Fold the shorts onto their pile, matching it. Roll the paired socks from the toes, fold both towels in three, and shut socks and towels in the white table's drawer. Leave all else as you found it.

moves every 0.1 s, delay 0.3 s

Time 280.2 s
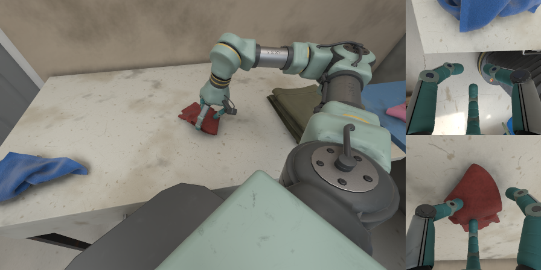C550 R506613366481598511402481499066t500472646i558534647m475514646e587558349 L368594271519597517573475563040t500528646i524486647m476486646e368540192 E458550

hold
hold
hold
hold
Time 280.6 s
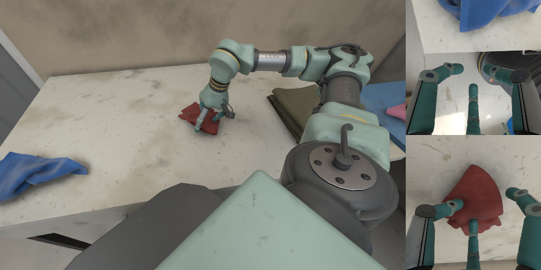C550 R506615366481597511402480501066t500472646i558534647m475514646e587559349 L368594271519597517573475563040t500528646i524486647m476486646e368540192 E458550

hold
Rt500512500m508496501
Rt500512501m509495500
Rt500513500m510494499
Rt500516497m511493497
Rt500516496m511493497
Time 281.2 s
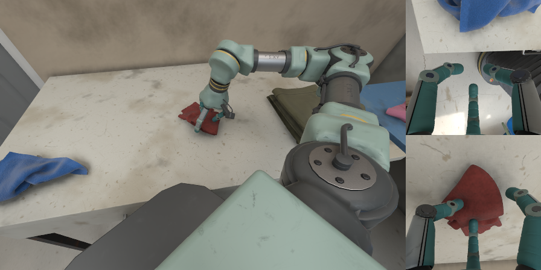C550 R506615366481597511402480501064t500474646i558534647m476514647e587559349 L368594271519597517573475563040t500528646i524486647m476486646e368540192 E458550

Rm511493496
Rt500509496m511491495
Rm512490495
hold
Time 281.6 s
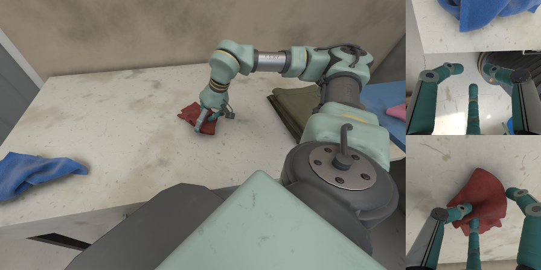C550 R506615366481597511402480501047t500490646i558534647m486511647e587559349 L368594271519597517573475563040t500528646i524486647m476486646e367540192 E458550

Rm512489494
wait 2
R500497499499500497500
R499494500497500494500
R498491500495500490500
R498489501493501488500
R497487501492501485500
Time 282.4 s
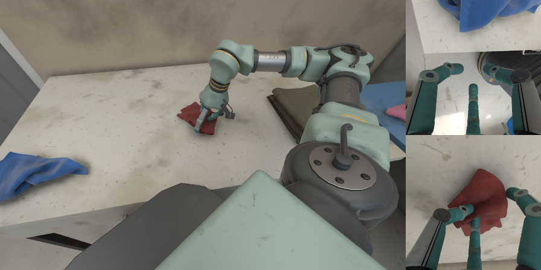C550 R506615366482598511402481501045t500492646i558534647m488511648e586559350 L368594271519597517573475563040t500528646i524486647m476486646e367540192 E458550

R497487501491501484500
R496487500490501483500
R496489501490501483500
R496490501490501483500
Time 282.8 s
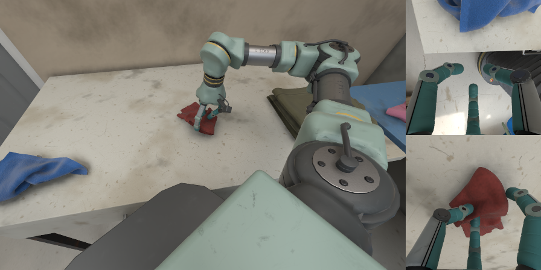C550 R506613367494600503400494503045t500491646i558534647m488511648e577557355 L368594271519597517573475563040t500528646i524486647m476486646e368540192 E458550

R496492502489501483500
R496493502489501482500
R495494502488501481500
R495495503488501481500
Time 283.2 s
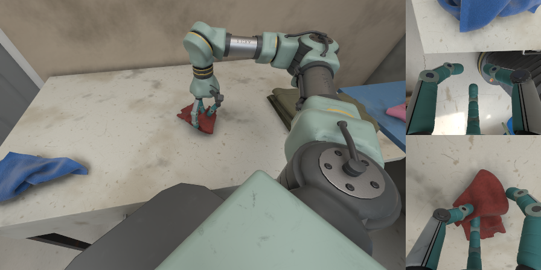C550 R505610367512599492401512503045t500491646i558534647m489511648e566554359 L368594271519597517573475563040t500528646i524486647m476486646e368540191 E458550

R494495503488502480500
R494496504488502480500
R494496504488501480500
R494496504488501481500
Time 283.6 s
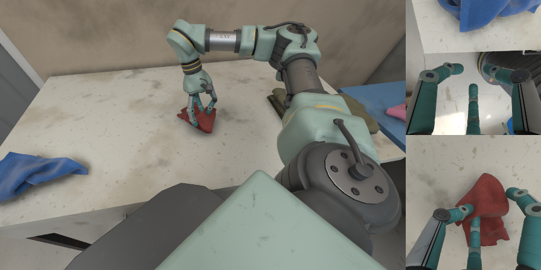C550 R504608367531593479405532502044t500491646i558534647m489511648e552550362 L368594271519597517573475563040t500528646i524486647m476486646e368540191 E458550

R494496504488501481500e441482496
R494497504489502482500
R494497504490501483500
R495497504491501485500
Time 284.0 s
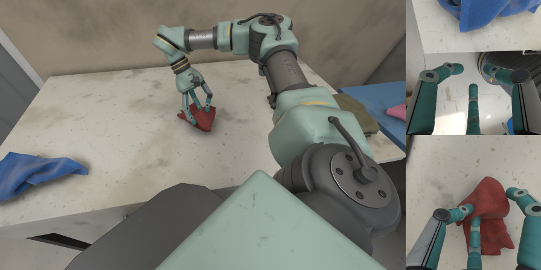C550 R503607368549580467414551497044t500491646i558534647m490511648e536545362 L368594271519597517573475563040t500528646i524486647m476486646e368540191 E458550

R496498503492501487500
R497498502493501490500
R498499501495501492500
R499499501497500495500
